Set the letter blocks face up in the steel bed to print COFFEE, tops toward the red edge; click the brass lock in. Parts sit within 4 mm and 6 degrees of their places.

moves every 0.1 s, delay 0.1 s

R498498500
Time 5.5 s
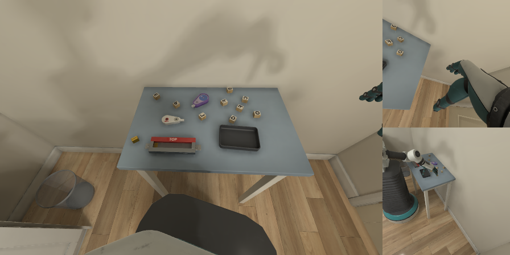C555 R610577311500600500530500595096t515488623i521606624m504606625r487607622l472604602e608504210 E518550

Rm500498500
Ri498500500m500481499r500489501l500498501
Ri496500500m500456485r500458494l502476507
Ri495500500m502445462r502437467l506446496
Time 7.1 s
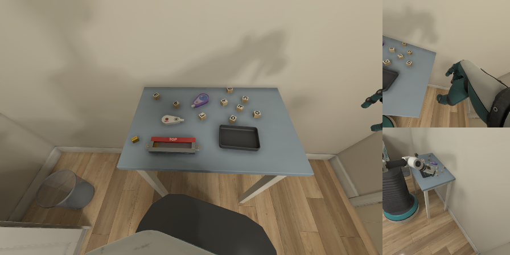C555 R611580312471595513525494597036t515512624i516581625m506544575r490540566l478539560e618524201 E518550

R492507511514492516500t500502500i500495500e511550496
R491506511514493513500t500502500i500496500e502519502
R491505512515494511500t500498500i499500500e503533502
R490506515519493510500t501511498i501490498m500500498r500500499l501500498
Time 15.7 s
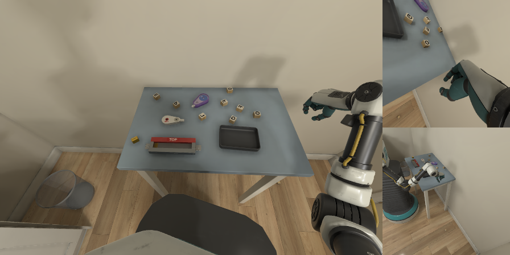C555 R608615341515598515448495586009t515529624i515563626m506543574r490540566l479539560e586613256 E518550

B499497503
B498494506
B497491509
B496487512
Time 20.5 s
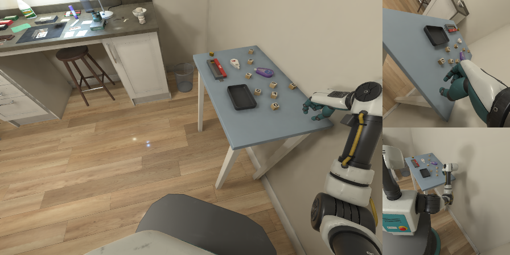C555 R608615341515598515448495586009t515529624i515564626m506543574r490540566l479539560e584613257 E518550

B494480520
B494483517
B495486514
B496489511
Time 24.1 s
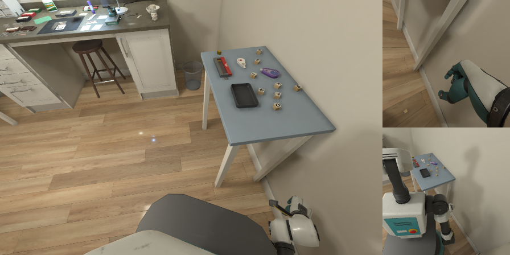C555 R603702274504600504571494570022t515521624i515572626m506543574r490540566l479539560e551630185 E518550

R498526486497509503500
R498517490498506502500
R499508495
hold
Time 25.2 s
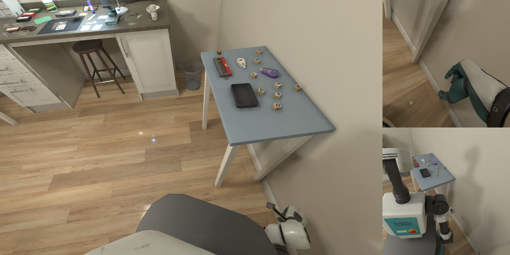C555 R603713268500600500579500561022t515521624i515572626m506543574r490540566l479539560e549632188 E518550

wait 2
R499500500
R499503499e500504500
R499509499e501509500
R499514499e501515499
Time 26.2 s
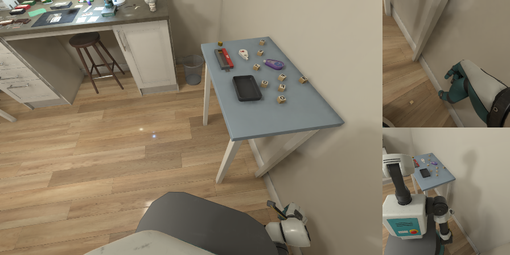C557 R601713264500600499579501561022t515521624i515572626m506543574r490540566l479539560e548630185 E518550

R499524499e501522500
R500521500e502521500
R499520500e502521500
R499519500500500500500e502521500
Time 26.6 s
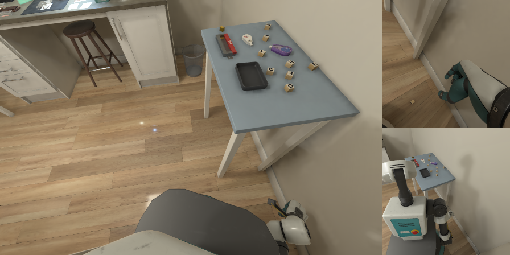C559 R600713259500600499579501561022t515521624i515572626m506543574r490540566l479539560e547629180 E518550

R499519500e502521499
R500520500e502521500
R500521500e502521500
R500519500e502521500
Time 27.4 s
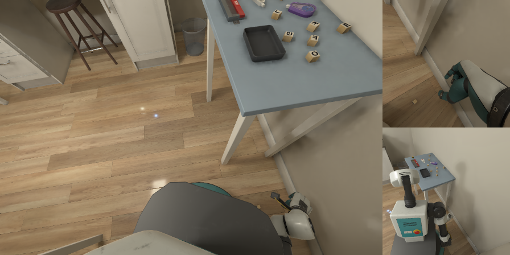C565 R596708248500600499579501562022t515521624i515572626m506543574r490540566l479539560e545623169 E518550

R500520500e503522500
R499520500e503521499
R499520500e503521499
R499521500500500500500e503522500
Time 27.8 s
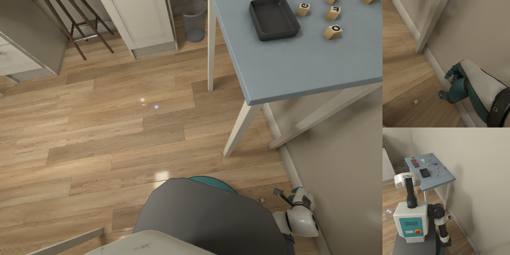C568 R594704242500600499578501562022t515521624i515572626m506543574r490540566l479539560e545619162 E518550

R500520500e504521500
R500519500e504521499
R500519501e504521499
R500519501e504521499
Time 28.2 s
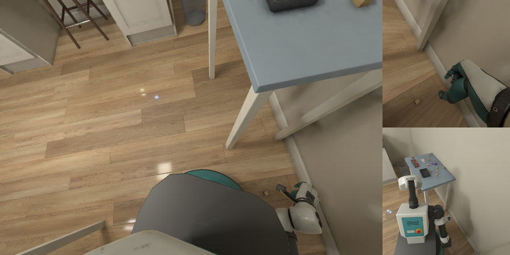C571 R592699235500600498578501563022t515521624i515572626m506543574r490540566l479539560e545613155 E518550

R500516502e505520498
R500512501501500500500e506518496
R500508501e505513497
R500503502501500499500e503507499
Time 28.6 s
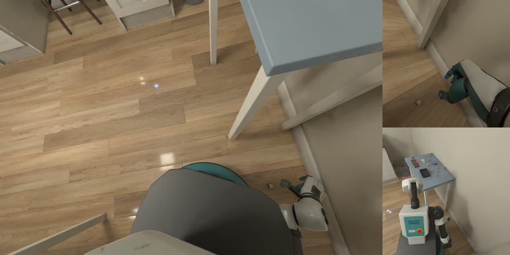C574 R590691229500600499577501564022t515521624i515572626m506543574r490540566l479539560e546607147 E518550

R500498502
R500499500
hold
hold
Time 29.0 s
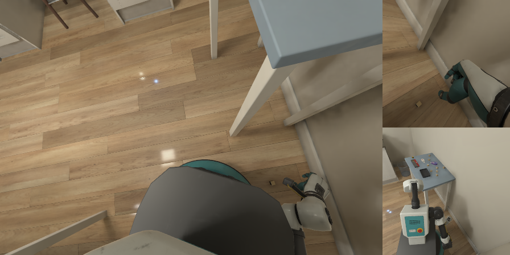C575 R590688228500600500577500564022t515521624i515572626m506543574r490540566l479539560e546604145 E518550

hold
hold
R499500499
R498501499500500501500
R497503499500499502500
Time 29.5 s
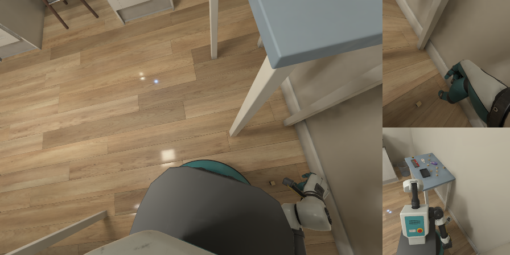C575 R590688228500600500577500564022t515521624i515572626m506543574r490540566l479539560e546605145 E518550

R496505500500498503500
R496507500500497503500
R495509500500497504500
R493511500500496505500
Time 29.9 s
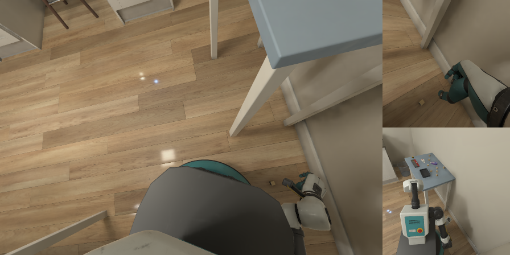C575 R588691228496600500575503566022t515521624i515572626m506543574r490540566l479539560e546605145 E518550

R492512500501495506500
R491513500501495507500
R491513501502495507500
R490514502503495507500
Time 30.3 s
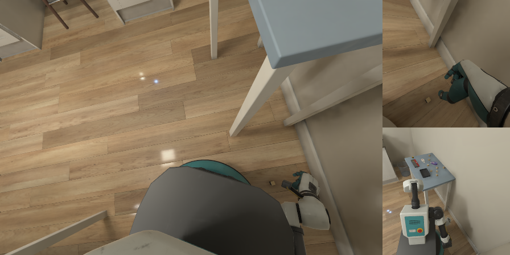C575 R585697229487599500570509571022t515521624i515572626m506543574r490540566l479539560e547606147 E518550

R490514503504495507500
R489514503504495508500
R490513504505495507500
R491513505507496506500
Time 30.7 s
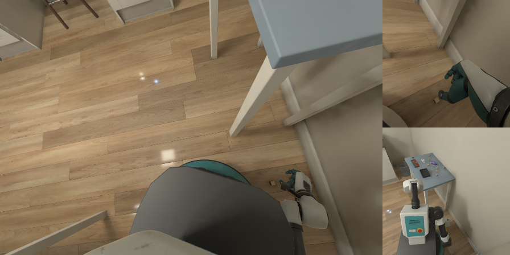C575 R580703230477597504564512576022t515521624i515572626m506543574r490540566l479539560e547608149 E518550

R491513506508496505500
R492512506508497505500
R494511507508499504500
R497510507509500502500
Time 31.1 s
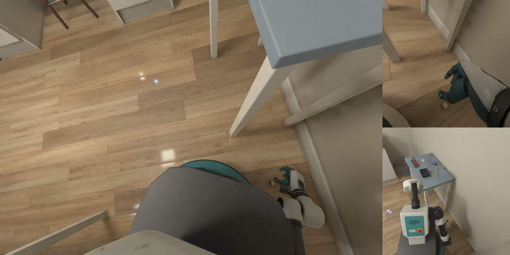C575 R577709233469594513559508580022t515521624i515572626m506543574r490540566l479539560e548610152 E518550

R499510508510501501500
R501510506509503500500
R503509506508504499500
R505509505507506497500
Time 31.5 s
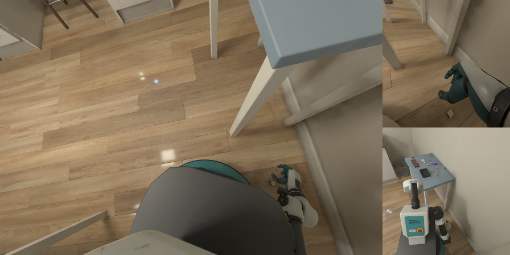C575 R577713236468591526561499579022t515521624i515572626m506543574r490540566l479539560e549612156 E518550

R507510504506507496500
R508511502505508496500
R510511501503509495500
R511511498501511494500e503505511
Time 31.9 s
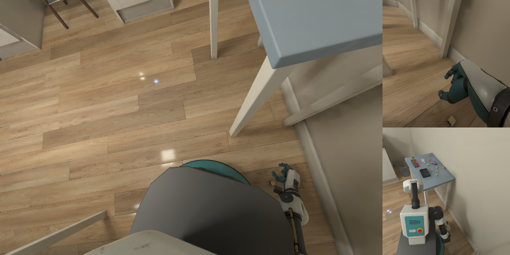C575 R580718238476590536568489572022t515521624i515572626m506543574r490540566l479539560e550614160 E518550

R511512496499511494500e504504511
R512513494497511495500e505504510
R510514491496511496500
R509514489494512496500
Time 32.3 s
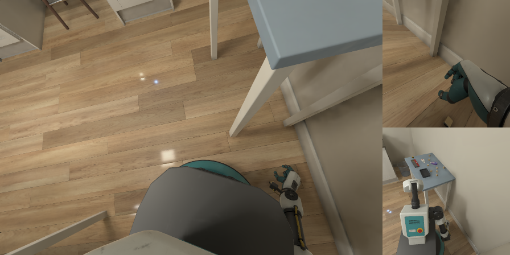C575 R585724237489592537578485561022t515521624i515572626m506543574r490540566l479539560e551616164 E518550

R507514488492512496500
R506514487491511497500
R504514486490510498500
R502513485490509499500
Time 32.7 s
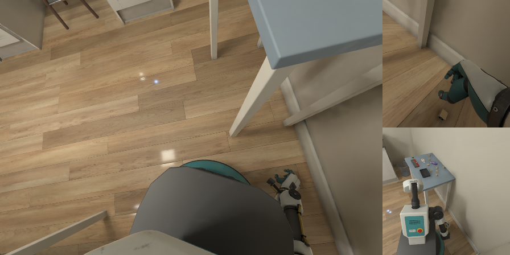C575 R589730232499596528586486549022t515521624i515572626m506543574r490540566l479539560e552618168 E518550

R500512486490509501500
R498511486489508502500
R497510486489507502500
R495509487490506502500
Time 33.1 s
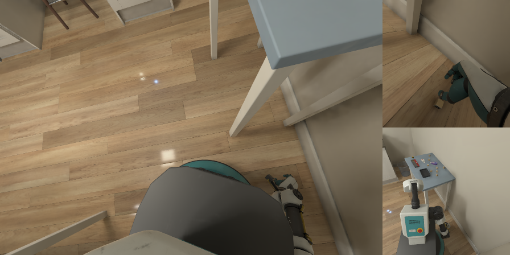C575 R589736225501599514591494540022t515521624i515572626m506543574r490540566l479539560e553619171 E518550

R494508488491505503500
R494507489491505504500
R494506490492504504500
R494504493493503503500
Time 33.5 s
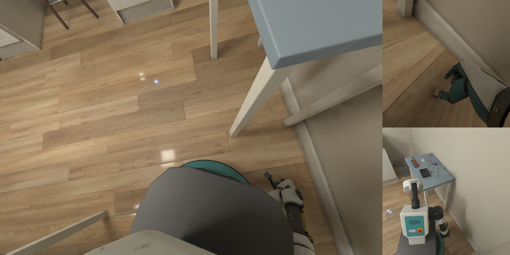C575 R586740220497600501594503533022t515521624i515572626m506543574r490540566l479539560e553620173 E518550

R494503493495502503500
R495502495496502503500
R496501495497502502500
R497500498497501501500
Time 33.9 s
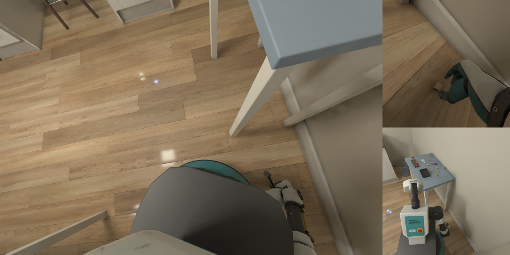C575 R584742217492600494595509530022t515521624i515572626m506543574r490540566l479539560e554620175 E518550

R498500498498501501500
hold
hold
hold
R500503501501499499500
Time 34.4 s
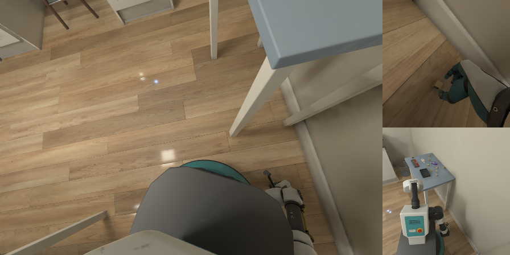C575 R583742216491599492595511528022t515521624i515572626m506543574r490540566l479539560e554620175 E518550

R500509502
R500513501
R500513500
R500512500
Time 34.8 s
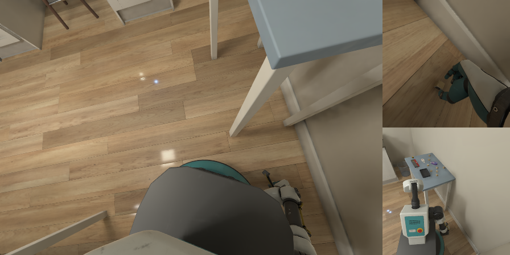C575 R584746217492599492595510529022t515521624i515572626m506543574r490540566l479539560e554622180 E518550

R500510500
R500507500
R499505500
R500502500
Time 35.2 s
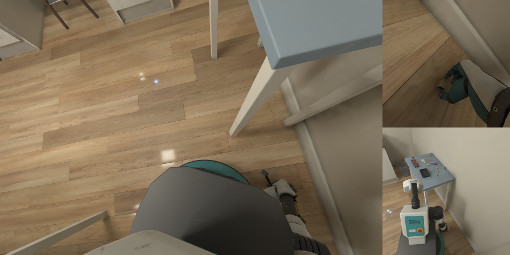C575 R584751217492599492595510529022t515521624i515572626m506543574r490540566l479539560e554623190 E518550

R500501500
hold
hold
hold
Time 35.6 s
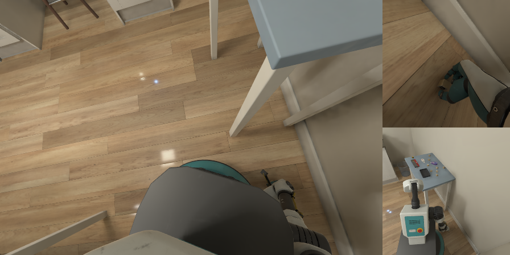C575 R584752217492599493595510529022t515521624i515572626m506543574r490540566l479539560e554624194 E518550

hold
hold
R500497499
hold
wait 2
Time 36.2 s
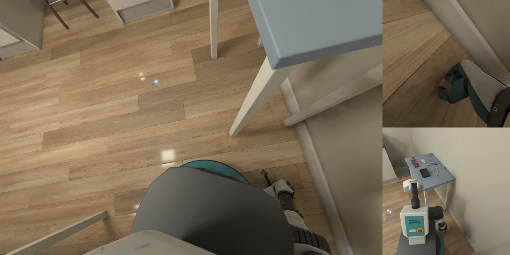C575 R584752217492599492595510529022t515521624i515572626m506543574r490540566l479539560e554623193 E518550

hold
R500499500t500511500i500494500
hold
Rt500505500i500494500
Rt500504500i500494500
Rt500504499i500494499m500500499r500500499
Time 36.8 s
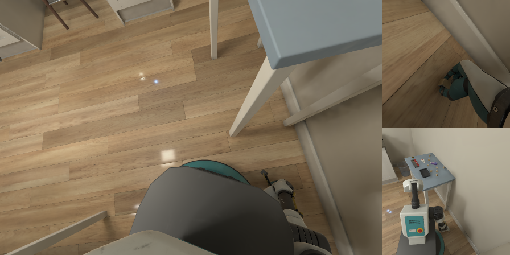C575 R584752217492599492595510529010t515530624i515567626m506543574r490540566l479539560e554624194 E518550

Rt501512496i501487496m500500497r500500497l500500498
Rt502519493i503481493
Rt502519493i503481493m500500497r500500497l501500497
R500496500t502519494m500500497r500500497
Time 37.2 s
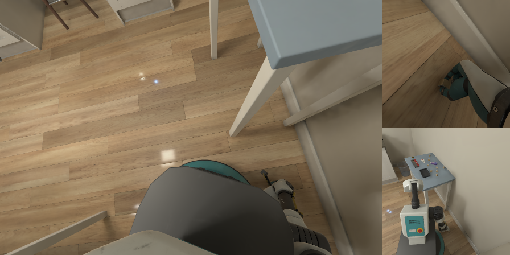C575 R584752217492599492595510529007t515531624i515563625m507543572r490540564l479539558e554624194 E518550

R500494500m500500497l501501497
R501491499m500500497r500500497
R500488500m500500497r500500497l500500498
R500483500m500500497l500500498
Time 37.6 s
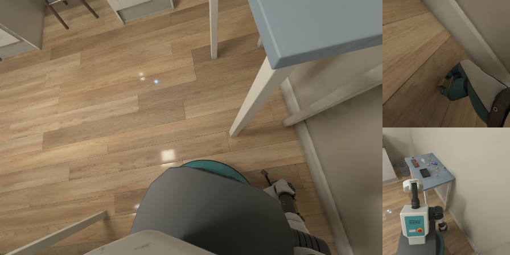C575 R584751217492599492595510529007t515532624i515563625m507544569r490540561l479540555e554623190 E518550

R499480500m500500497r500501497l500500498
R500481499
R500484500m500501497l500501498
R500489500t501519494r499501499
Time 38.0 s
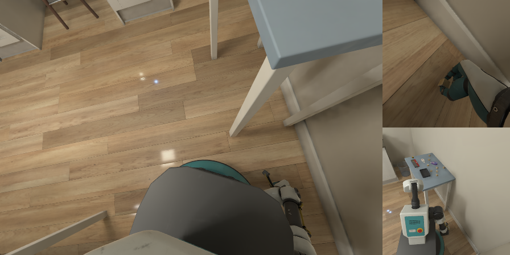C575 R584744217492599492595510529007t515532624i515563625m507544565r491541558l479540553e554621178 E518550

hold
hold
R500499500r500501499l500501500
hold
